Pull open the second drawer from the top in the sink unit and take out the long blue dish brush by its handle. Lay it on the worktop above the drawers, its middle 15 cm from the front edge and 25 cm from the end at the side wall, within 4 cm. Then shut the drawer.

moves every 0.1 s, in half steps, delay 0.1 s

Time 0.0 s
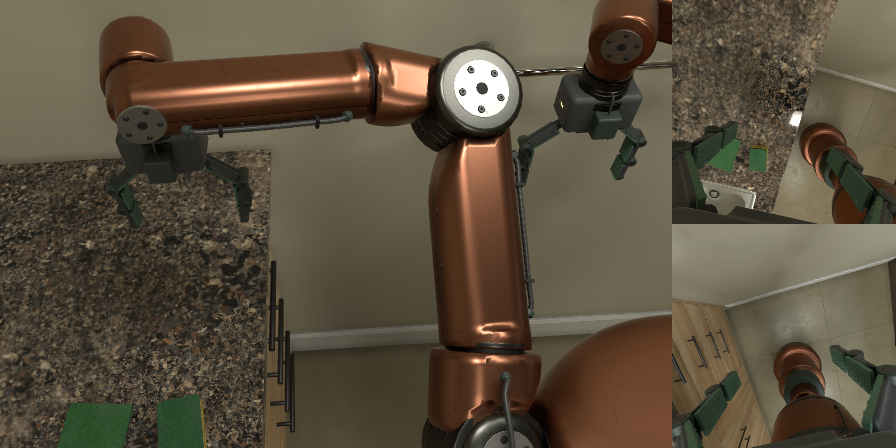C551 R577683414500600500600500505138e660630394 L436668385500600500600500505138e524618383

hold
R500504500e500514506 L500504500e497518510
R500518500e499542515 L501518502e492554526
R501538502e499574526 L501536502e487592543
R501558504e497596533 L499558504e484618550
R501572504e498606537 L499570504498500501500e480628552
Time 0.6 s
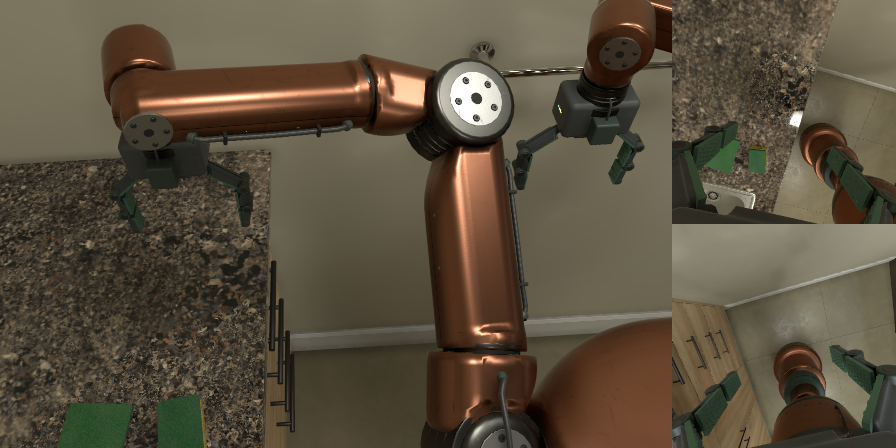C551 R576687414500600500600500505138e660635395 L436672385500600500600500505138e523624386

R500570500498500501500e497602533 L501570502e481622547
R499560498e497586529 L501560497e482604538
R500556500e495580527 L500556500e482596534
R500554500e495578527 L501554497e479590531
R499558498e494584530 L499556498e478598533
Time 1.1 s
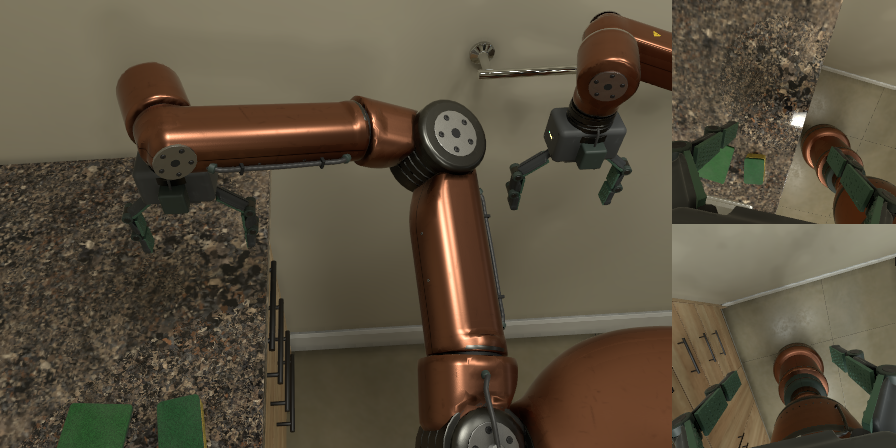C551 R577700414500600499600500505138e660654402 L436685385499600499600501505138e520647395

R499552498e493582528 L499552498e473594533
R501538496502500499500e490572527 L501540496e472586529
Re491550518 L500520494502500499500e473560520
R502504495
hold
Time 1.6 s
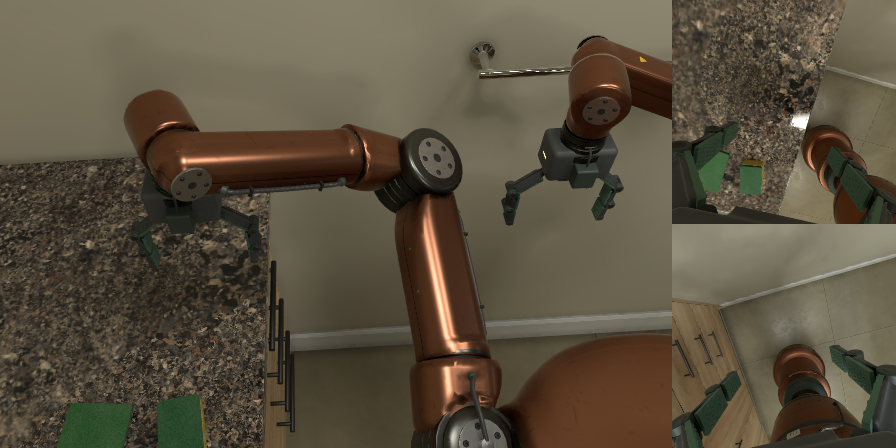C551 R576708414500600500600500505138e659670407 L436693385500600500600500505138e515665401

hold
L502502499
hold
hold
R477516495502500506486e499492498
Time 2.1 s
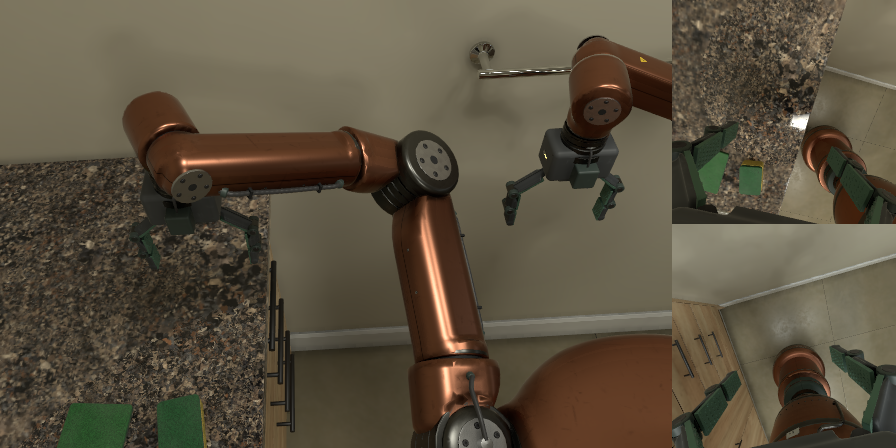C551 R577708414500600500600500505138e659671408 L436693385500600500600500505138e514667401

R453536493503502514472e496502501
R423560491504502522500e487518507
R401576488504504528465
R387586485506504534500
R380592485506504536468
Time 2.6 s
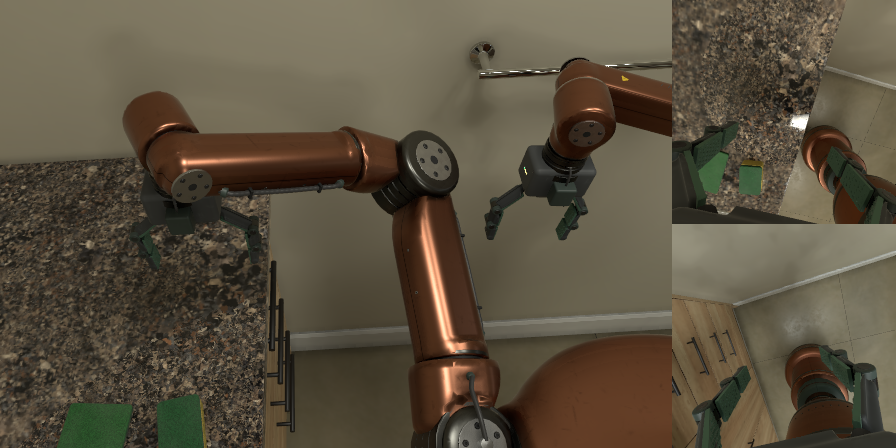C551 R564717412489599502599511503109e657672408 L436693385500600500600500505138e514667401

R378592484507504538500
R378590486507504538472
R378590484507506538500
R378590484507506538476
R378592484506504536500
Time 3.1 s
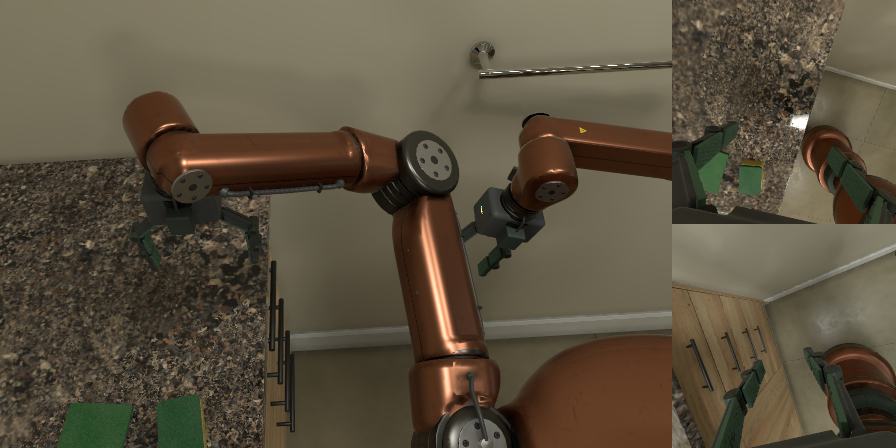C551 R540735409465593507594535501065e649687411 L436693385500600500600500505138e514667401

R380592483506504536478
R380590485507504538500
R380590485507506538500
R380590485507506538500
R378590484507504538500
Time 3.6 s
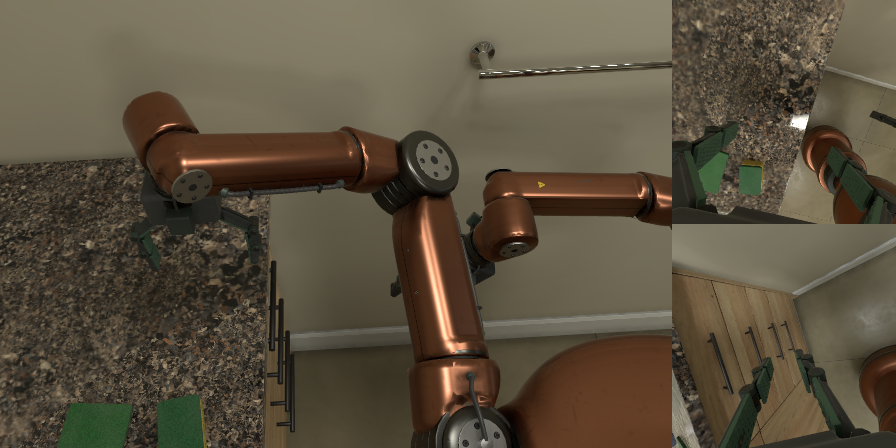C551 R516754406444582512583556500039e640703412 L436693385500600500600500505138e514667401

R378590484507504538500
R378590486507504538500
R380590485509506537500
R382588484509506537500
R388584484507506533500
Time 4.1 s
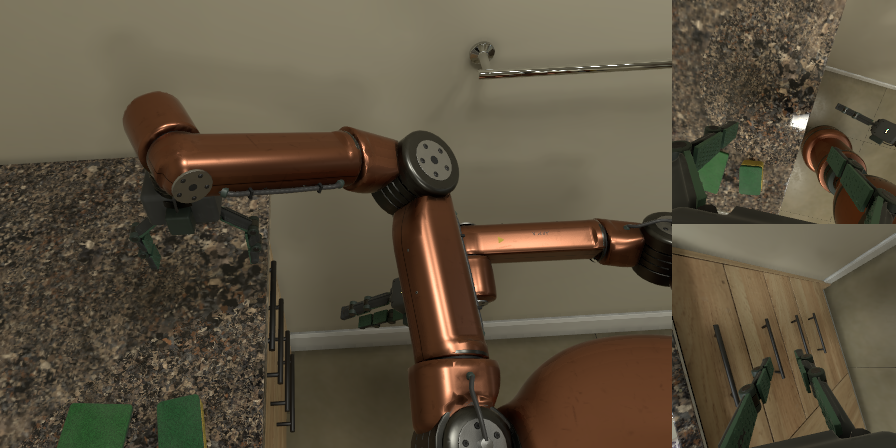C551 R492772404426565517566575501039e628723407 L436693385500600500600500505138e514667401

R398576487507504532500
R418560491505504526500
R440546491505502520500
R466528495502502512500
hold
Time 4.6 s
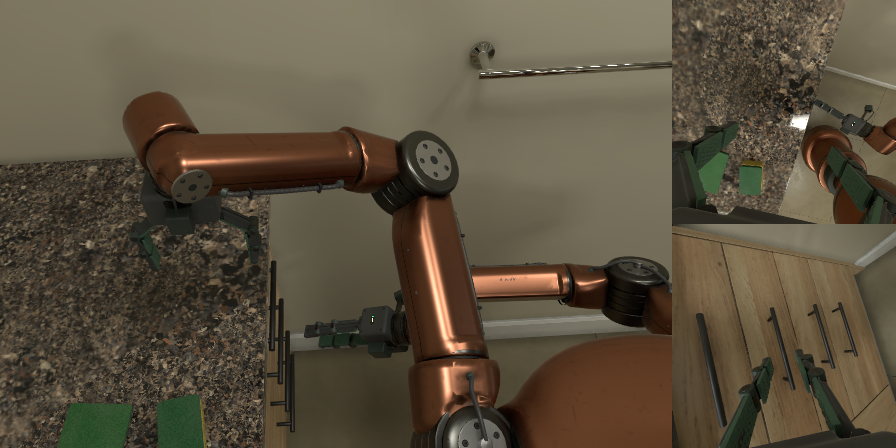C551 R474785401416550521552586502039e616740396 L436693385500600500600500505138e514667402

hold
hold
R500500500
hold
R491504503
R475512509
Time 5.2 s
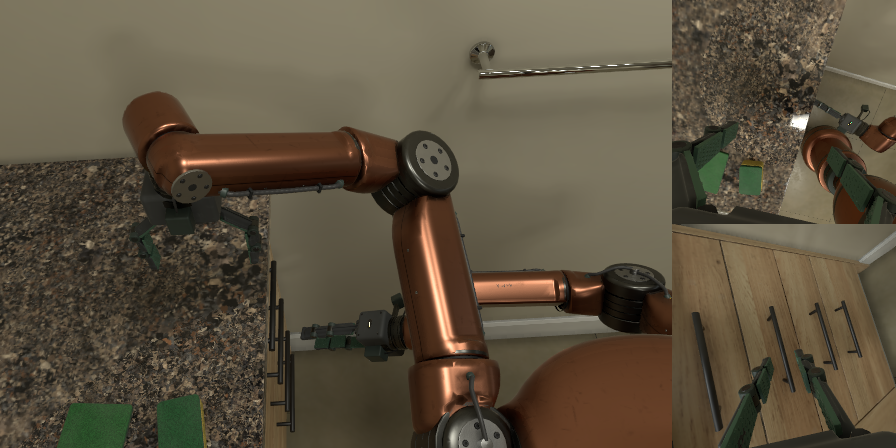C551 R472786401415549522550586502039e615743395 L436693385500600500600500505138e514667401

R454524514
R432538518
R422544519
R424542518
R438536516
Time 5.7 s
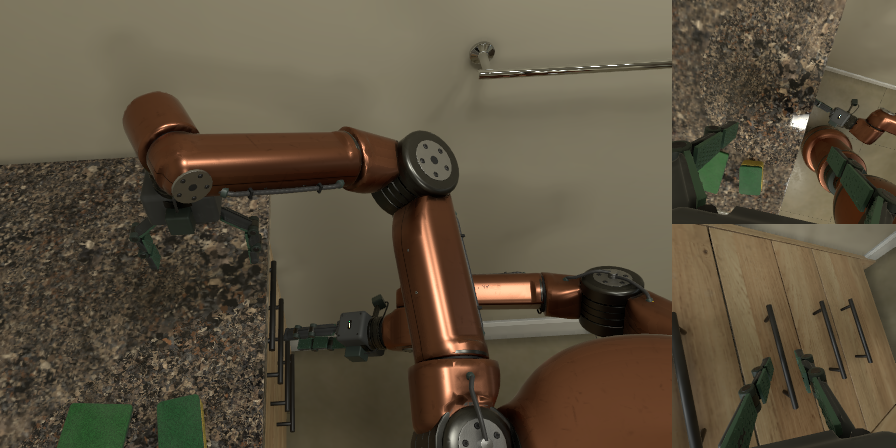C551 R461793404415549521550586502039e604740391 L436693385500600500600500505138e514667401

R452526515
R468516511502500499460
R480508509
hold
hold
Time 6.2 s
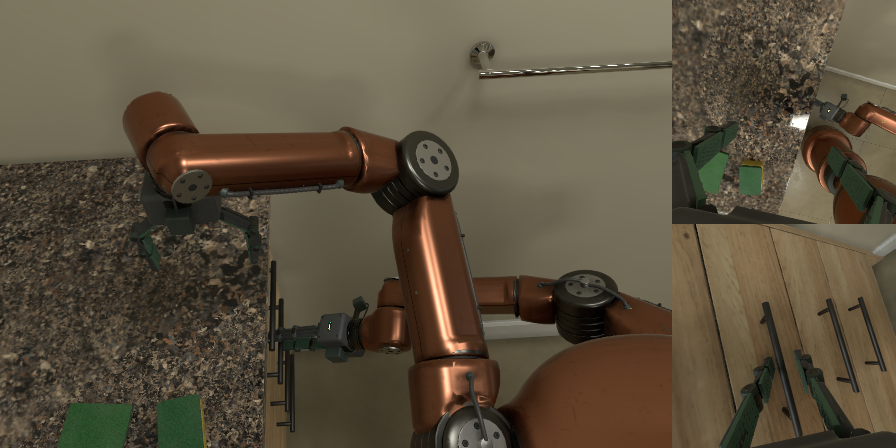C551 R453797406416549521551586502032e591735385 L436693385500600500600500505138e514667402

hold
hold
R502504499500502500500
hold
hold
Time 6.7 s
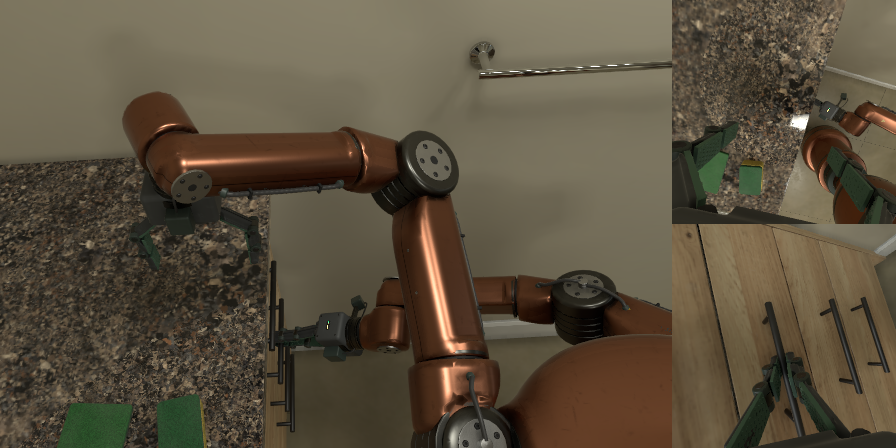C551 R452797406415548522550587503011e590734385 L436693385500600500600500505138e514667401

hold
hold
R511506500
R519504500
R527504499
R534502501
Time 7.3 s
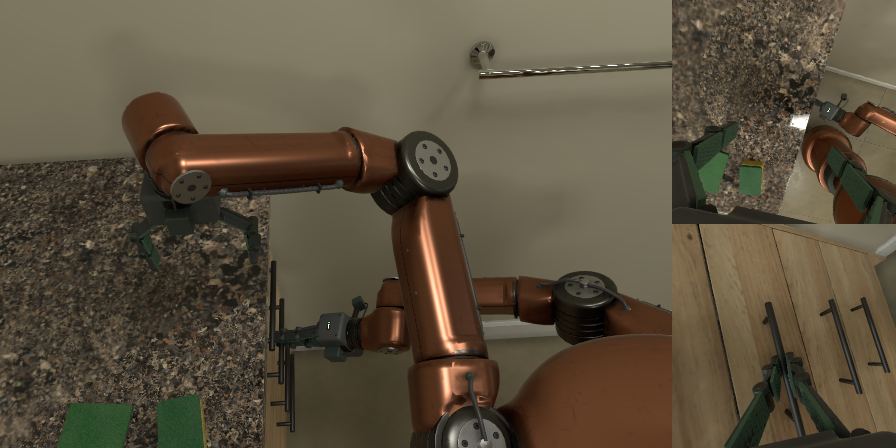C551 R453797406415548522550587502011e591735385 L435693385500600500600500505138e514667401

R551502501
R568502501 L505496496
R590502502
R605502503
R620502504
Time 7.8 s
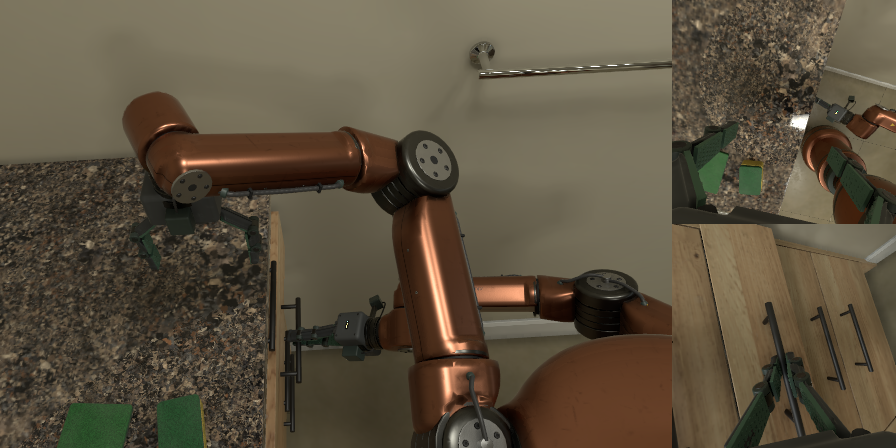C551 R464797407415548523550587503011e602740390 L436693385500600500600500504138e514667401

R635502505 L502498499
R648502505
R653502506
R653502506 L502498499
R653502506
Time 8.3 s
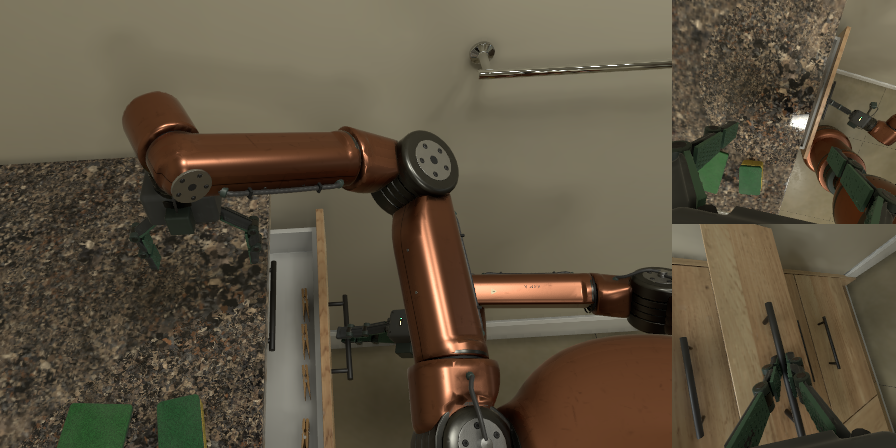C551 R491797408415548523550587503011e630748396 L436693385500600500600500505138e514667401

R653502506
R653502508
R653502508
R653502508
R653502508
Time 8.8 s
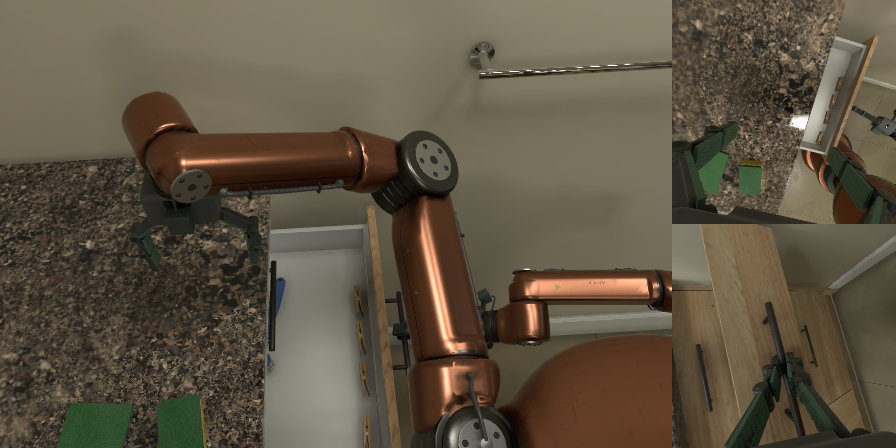C551 R521797410415548522550587503011e660747396 L436693385500600500600500505138e514667401

R653502508
R649502507
R640500506
R625500507
R610500506
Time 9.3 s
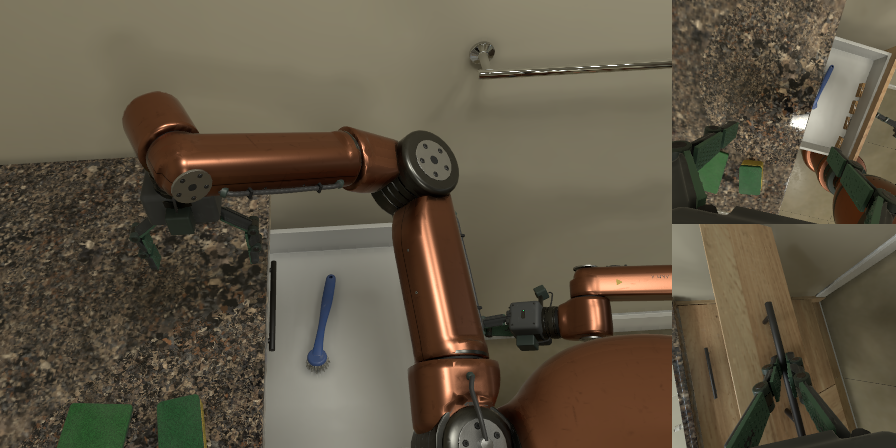C551 R550797411415548522550587503011e686737393 L436693385500600500600500505138e514667401

R592500504
R578500504
R560500502
R543500502
R526500501
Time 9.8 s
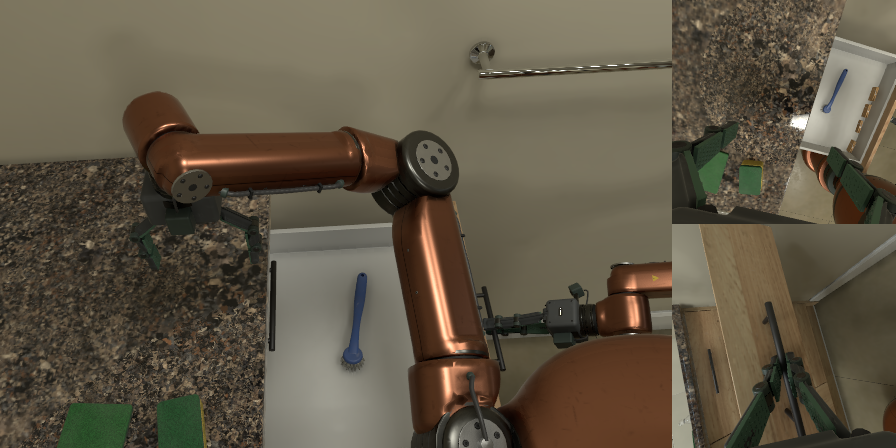C551 R567797412415548522550587502011e699725390 L436693385500600500600500505138e514667401

hold
hold
hold
L520514510499500498484e534486499
L541530521499502498468e566474496
L573552538497504497500e605466491
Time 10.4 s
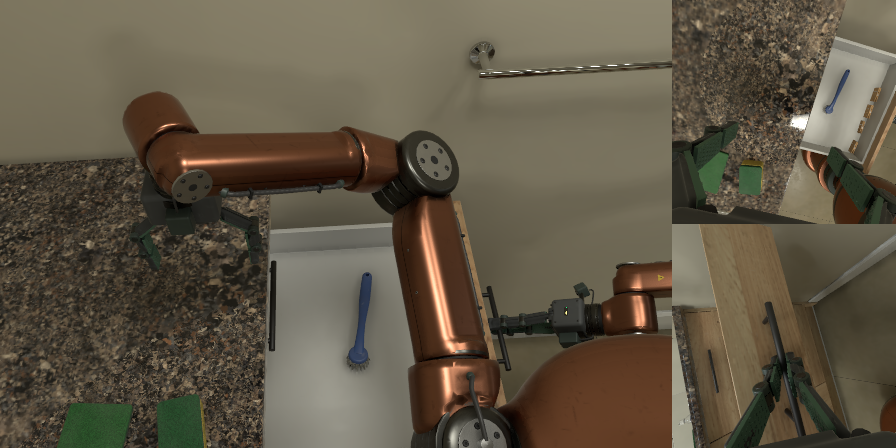C551 R569797412415548522550587502011e701723389 L436693385500600500600500505138e515666401

L594564550496504495460e629462487
R504500501 L607574556494506496464e637460475
L612578558494506496460e634458466
L612580560496508495465e622488472
L611580563499508496460e610518481
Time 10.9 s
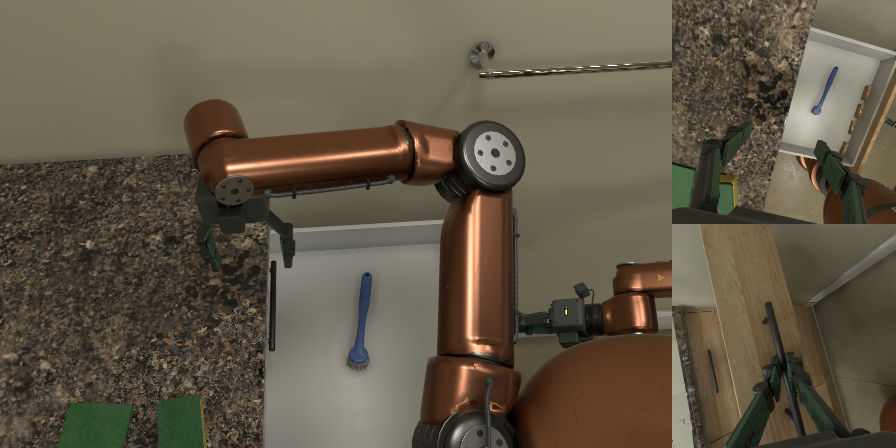C551 R569797412415548522550587502011e701722389 L453706394503600498600497502099e539659398

L609584562503512497468
L605586563507514495471
L601590564509516497500
L593596565509516497500
L583604566508514499500e569574486
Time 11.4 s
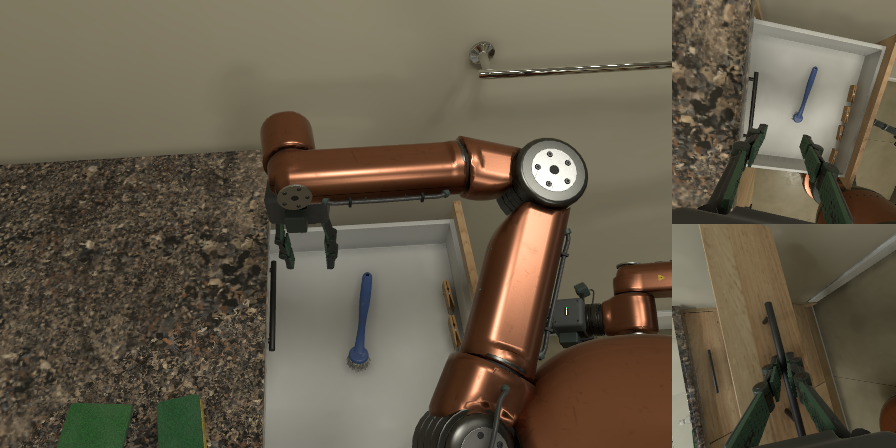C551 R569797412415548522550586502011e701723389 L475723407505600499600495493054e560667395

L572612566504510501500e559580488
L559618566503506501500e547580490
L548624566501502504500e537584491
L542626564499500504500
L539628563499500504500
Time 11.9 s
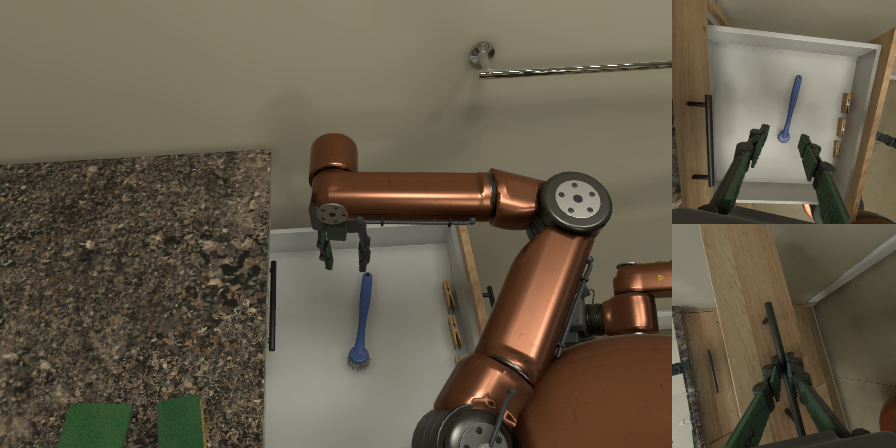C551 R569797412415548522550586502011e701723389 L489746420504600501599496486052e572683393

L536620561499500504500
L533610556499498504500
L526586544
L519564531
L511536519503500501500
